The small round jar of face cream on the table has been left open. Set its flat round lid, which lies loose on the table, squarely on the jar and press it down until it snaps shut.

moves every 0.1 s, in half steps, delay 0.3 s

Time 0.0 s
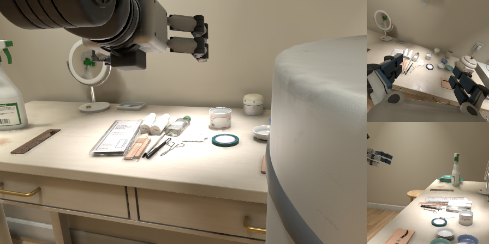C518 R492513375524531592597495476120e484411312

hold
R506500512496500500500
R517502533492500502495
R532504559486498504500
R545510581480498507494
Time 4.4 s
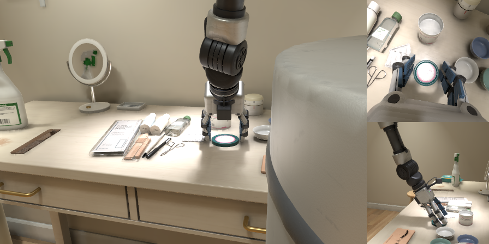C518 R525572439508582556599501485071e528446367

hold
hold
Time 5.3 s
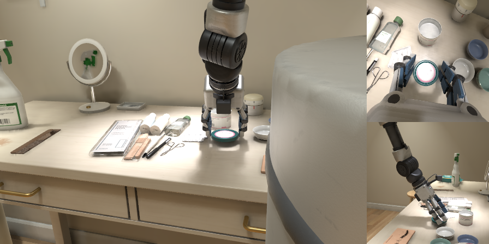C518 R525565440509582556599501483070e528440365

R490472560500512500500
R490492552500508500500
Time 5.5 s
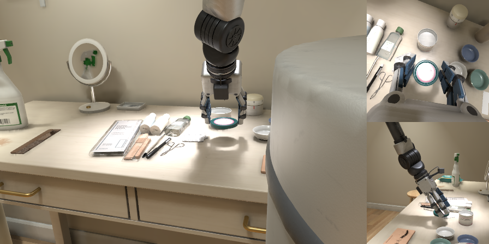C518 R525559442511582556598500480070e528437364

R493502536
hold
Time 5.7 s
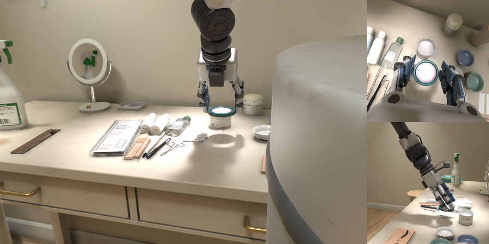C518 R524554448514583554597500475070e528436364

hold
hold
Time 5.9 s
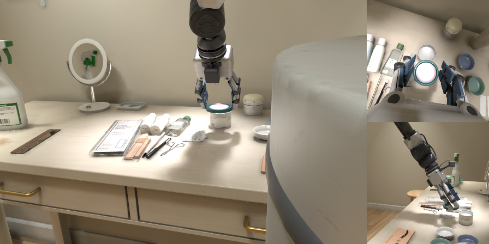C518 R523554454515583554596500473070e527440365

hold
R503500516
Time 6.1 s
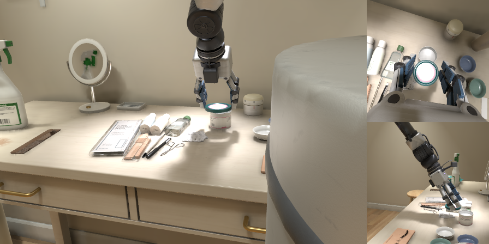C518 R523554454515583554596500473070e527441365

R507500532
R512504548
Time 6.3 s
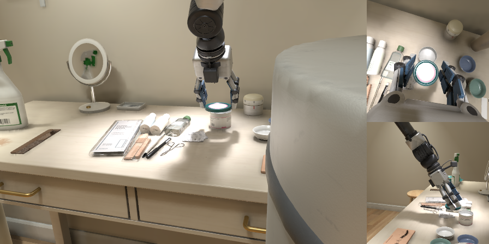C518 R523554454515583554596500473070e527441365

R514506554
R512508550502502500500
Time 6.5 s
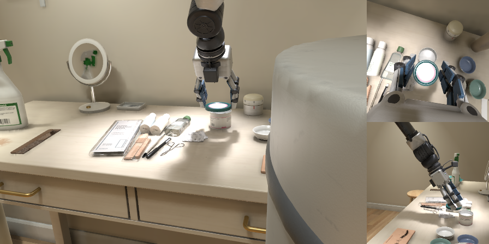C518 R523554456515583554596500473070e527441366

R509510540
R505516526
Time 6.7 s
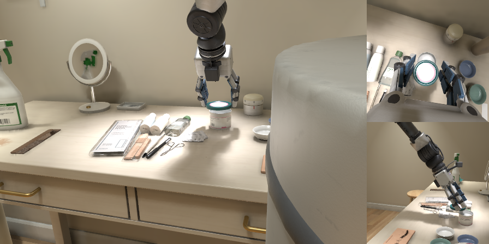C518 R525555462515583554596500473070e529448367

R503516516
R500516506
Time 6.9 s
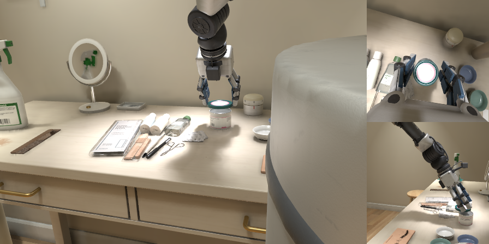C518 R525555466516583554596500472070e529450368

R500514502
R500516500
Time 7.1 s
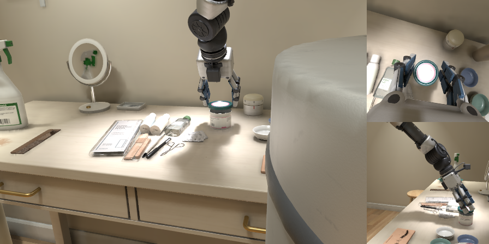C518 R526557468516583554596500472070e530456369

R500516500
R500514500
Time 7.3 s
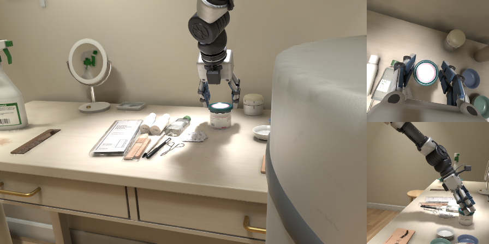C518 R526559468516583554596500472070e530457369

R500516500
R500520498
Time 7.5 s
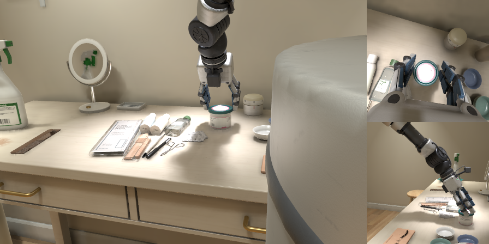C518 R526560469516583554596500472070e530458369

R500524498
R500526498
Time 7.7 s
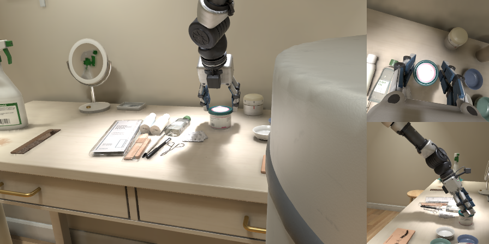C518 R526561469516582555596500472070e530459369

hold
hold
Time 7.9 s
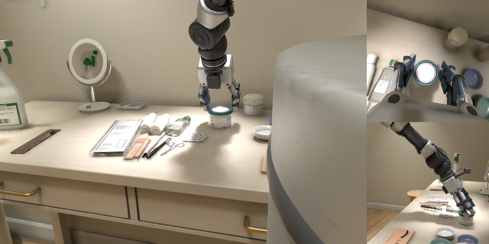C518 R526561469516582555596500472070e530459369

R500514498
R500504498498500500524
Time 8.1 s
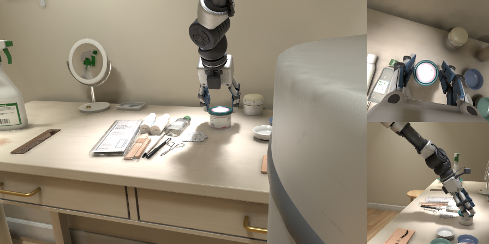C518 R526561469516582555596500472070e530460369

R500502498
hold
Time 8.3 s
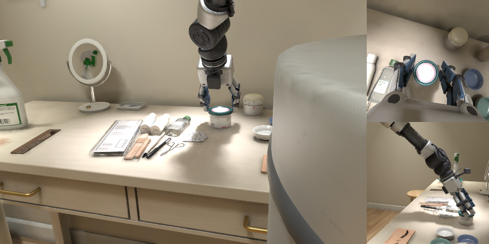C518 R526561469516582555596500472070e530459369

hold
hold
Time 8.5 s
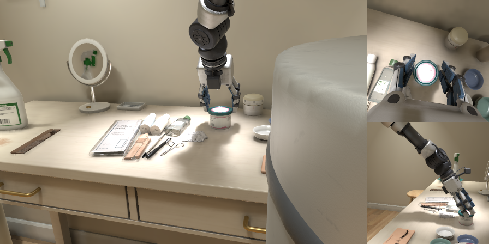C518 R526561468516583554596500472072e530459369

hold
R500496500
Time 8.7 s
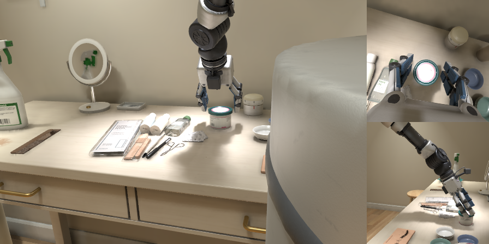C518 R526561468516583554596500472090e530459369

R500480498
R498460496
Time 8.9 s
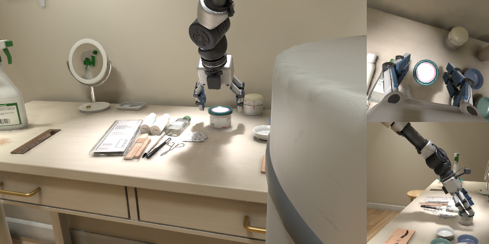C518 R526561468516583554596500472094e530459369

R496434488
R493416476
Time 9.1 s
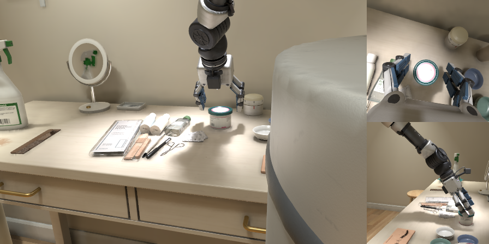C518 R526560468516583554596500472094e530458369

R489408462
R487414454
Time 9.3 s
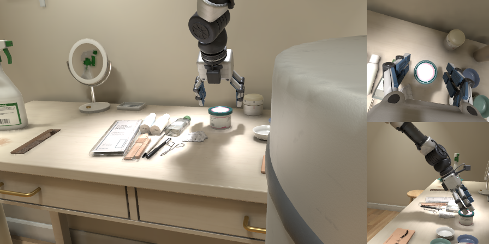C518 R526554467515583554596500472094e530452368

R487430454
R491448460
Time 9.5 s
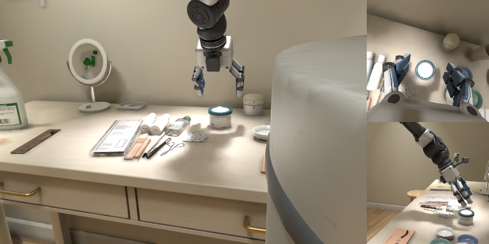C518 R525545464515582555596501472094e529441366

R495474474
hold
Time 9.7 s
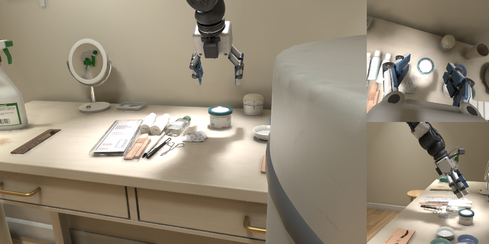C518 R523537460515582555596501472094e529432363

hold
hold
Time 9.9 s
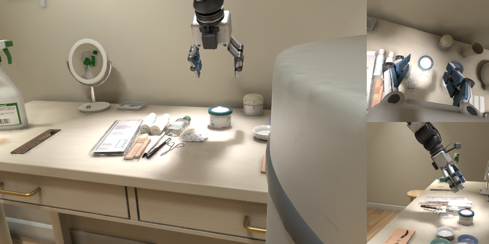C518 R523534456515582555596501472094e528428361

hold
hold
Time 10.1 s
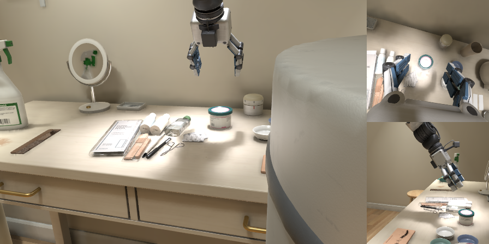C518 R523534456515583554596500472094e528428361

hold
hold
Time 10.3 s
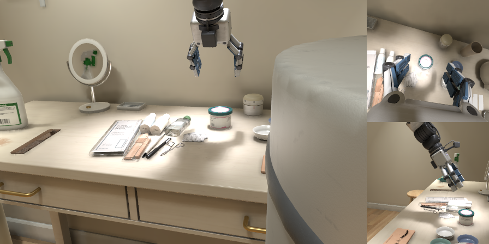C518 R523534456516583554596500472094e528428361

hold
hold
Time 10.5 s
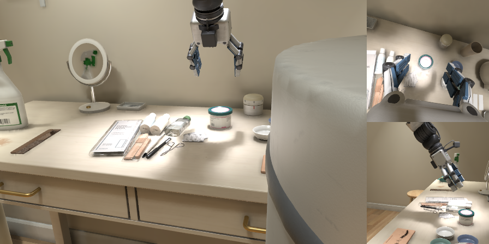C518 R523534456516583554596500472094e528428361

hold
hold
